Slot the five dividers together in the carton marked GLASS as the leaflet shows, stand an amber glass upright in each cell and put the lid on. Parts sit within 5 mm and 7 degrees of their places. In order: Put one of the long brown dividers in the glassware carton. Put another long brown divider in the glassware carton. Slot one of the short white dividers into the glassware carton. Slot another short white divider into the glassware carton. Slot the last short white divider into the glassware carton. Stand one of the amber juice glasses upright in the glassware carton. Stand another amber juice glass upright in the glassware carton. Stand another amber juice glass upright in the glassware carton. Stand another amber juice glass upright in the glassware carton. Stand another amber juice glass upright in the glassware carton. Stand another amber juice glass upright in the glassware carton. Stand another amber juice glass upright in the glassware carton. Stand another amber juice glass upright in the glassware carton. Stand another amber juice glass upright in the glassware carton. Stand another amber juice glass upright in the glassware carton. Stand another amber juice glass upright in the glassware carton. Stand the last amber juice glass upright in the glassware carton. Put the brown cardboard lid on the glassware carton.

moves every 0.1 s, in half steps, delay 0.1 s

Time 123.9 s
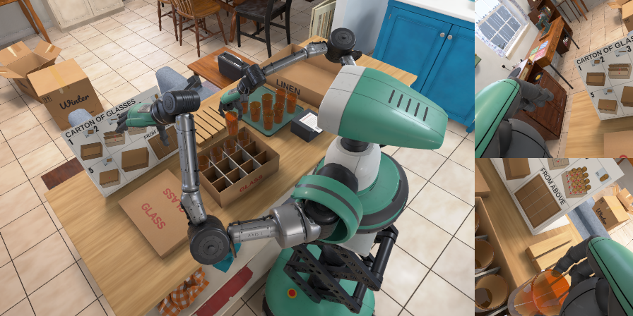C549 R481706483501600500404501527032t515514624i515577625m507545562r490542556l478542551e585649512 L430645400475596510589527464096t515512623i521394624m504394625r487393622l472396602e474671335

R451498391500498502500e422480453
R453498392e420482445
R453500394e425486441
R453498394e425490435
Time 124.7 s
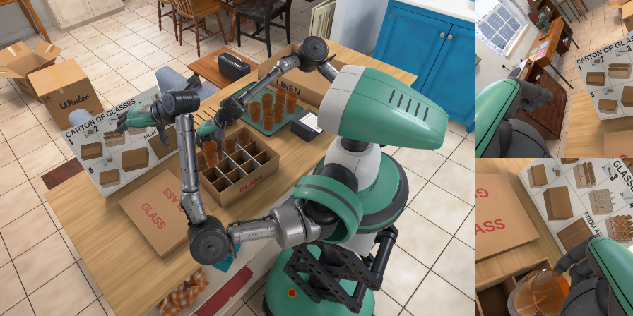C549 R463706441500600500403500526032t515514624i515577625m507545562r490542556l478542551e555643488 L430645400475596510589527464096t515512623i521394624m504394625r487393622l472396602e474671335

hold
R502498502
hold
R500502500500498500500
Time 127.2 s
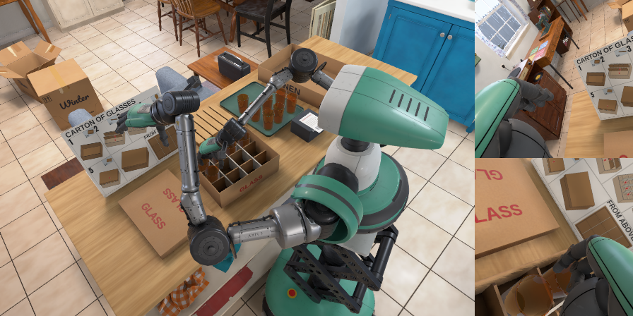C549 R463724441500600500403500526043t515507625i514587626m507545570r490540561l478540555e550653489 L430645400475596510589527464096t515512623i521394624m504394625r487393622l472396602e474671335

R537488606r500500502l501500502e567500564
R538498614500498498500r500500502e575504565
R539500612500496498500r500500502l500500502e573512558
R537500612r500500502l500500502e574514552
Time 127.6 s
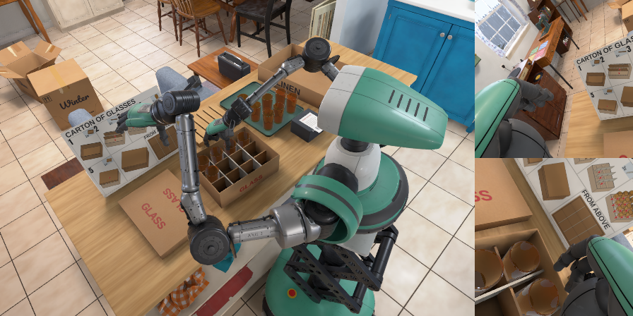C549 R469719461500600500403500524045t515506625i514588626m507544574r490540564l479540558e563651502 L430645400475596510589527464096t515512623i521394624m504394625r487393622l472396602e474671335

R537500612500498500500e574516546
R537498612500498500500r500500501
R539500612
R539500612500498500500
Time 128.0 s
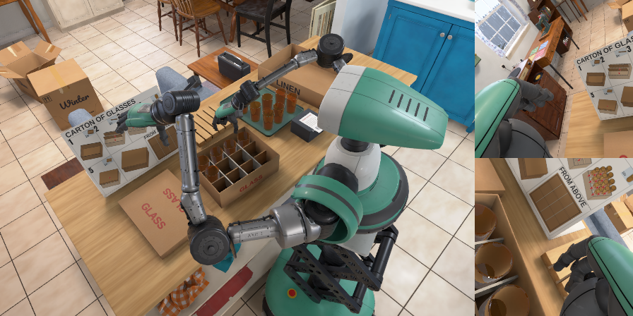C549 R477719484500600500403500522045t515506625i514588626m507544574r490540566l478539559e578654511 L430645400475596510589527464096t515512623i521394624m504394625r487393622l472396602e474671335

R537500612500498500500e562522523
R537500612500496500500e559516517
R537500612
R537498612
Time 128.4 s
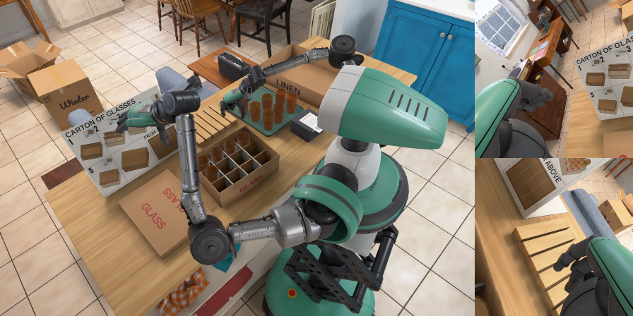C549 R484719506500600500402500520045t515506625i514588626m507544574r490540566l478539560e591659517 L430645400475596510589527464096t515512623i521394624m504394625r487393622l472396602e474671335

R539500612500498498500
R539500612
R537500612500498500500e524516504
R537498612502498500500
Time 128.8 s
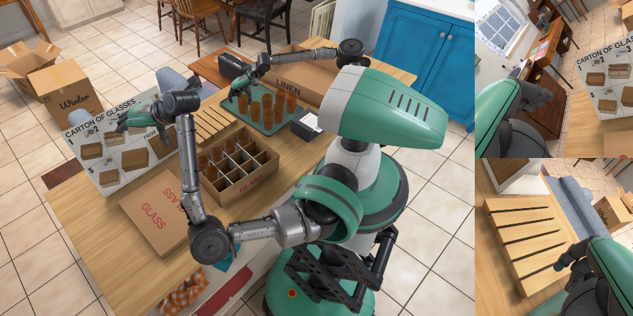C549 R492719529500600499402500519045t515506625i514588626m507544574r490540566l478539560e599664519 L430645400475596510589527464096t515512623i521394624m504394625r487393622l472396602e474671335

R535498607502496500500
R532500595
R524500568
R511498533
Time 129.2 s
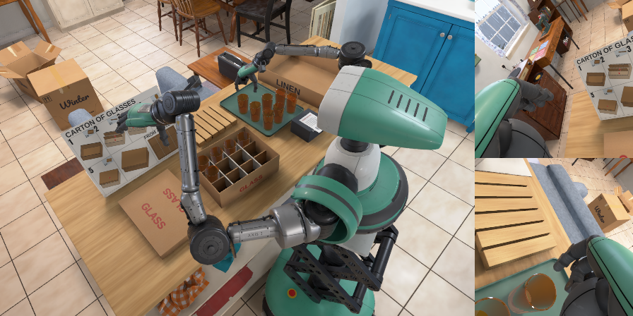C549 R499719551500600500401500517045t515506625i514588626m507544574r490540566l478539560e601668520 L430645400475596510589527464096t515512623i521394624m504394625r487393622l472396602e474672335

hold
hold
R500500498
hold
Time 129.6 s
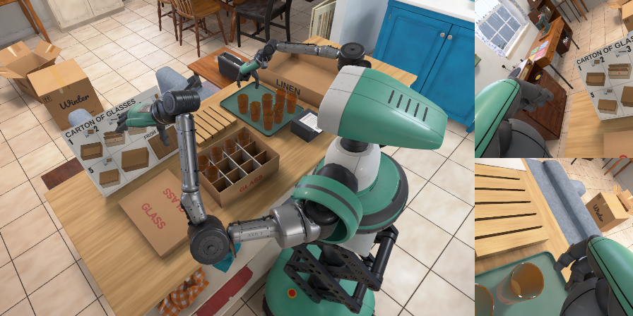C549 R500719555500600500401500517045t515506625i514588626m507544574r490540566l478539560e601668520 L430645400475596510589527464096t515512623i521394624m504394625r487393622l472396602e474672335

hold
R484518495
R471540489
R465556485e466508499
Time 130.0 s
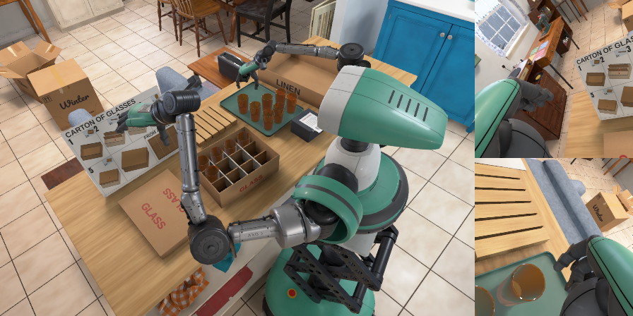C549 R498722554500600500401500517045t515506625i514588626m507544574r490540566l478539560e600669520 L431645400475596510589527464096t515512623i521394624m504394625r487393622l472396602e474672335

R471556487t500501500i500499500
R483548492t500504500i500497500
R496542498
R500522500t500503500i500497500
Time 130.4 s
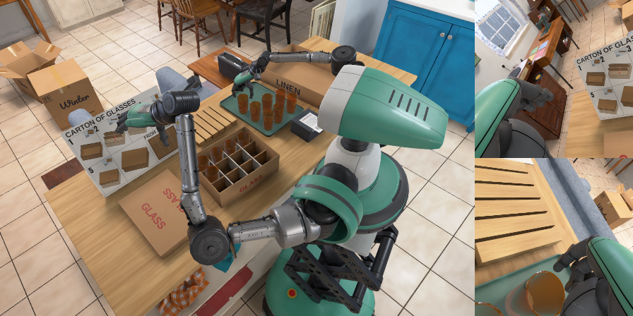C549 R493732552500600500401500517042t515508625i515586626m507544574r490540566l478539560e594671520 L430645400475596510589527464096t515512623i521394624m504394625r487393622l472396602e474671335

Rt500503500i500497500
Rt500503500i500497500
R500498498t500503500i500496500
Rt500503500i500496500
Rt500503500i500496500
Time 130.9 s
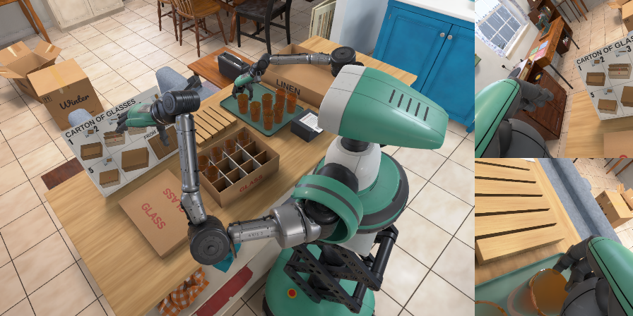C549 R493734552500600500401500517036t515512625i515582626m507544574r490540566l478539560e594672520 L430645400475596510589527464096t515512623i521394624m504394625r487393622l472396602e474671335

Rt500503500i500495500
Rt501500500i500498500
Rt501506499i501493499m500500499r500500499l501500499
R500492500t501512498i502488498m500500497r500500497l501500497
R500478500t501515498i502486498
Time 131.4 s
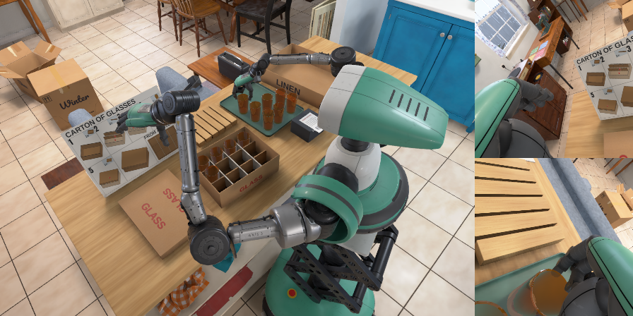C549 R493734552500600500401500517032t515513624i515578626m507544573r490540565l479539559e594672520 L430645400475596510589527464096t515512623i521394624m504394625r487393622l472396602e474671335

R500456500t500514498m500500497r500500497l501500497
R500432500t500516498i501485497m500500497r500500497
R498410496m500500497l500500498e504466496
R499396492m500500497r500500497l500500498e501462494
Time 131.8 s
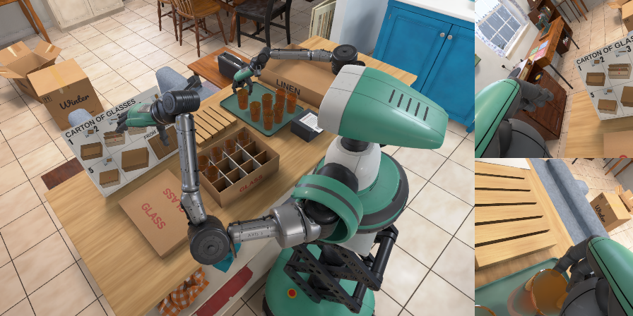C549 R493724552500600500401500517031t515514624i515577625m507544569r490540561l479540556e595670520 L430645400475596510589527464096t515512623i521394624m504394625r487393622l472396602e474671335

R492404471e503462492
R487426441t501516498m500500497r500501497l500501498e504470494
R479454414e504474494
R477478398500498500500m500500497r500501498l500501498e503476494
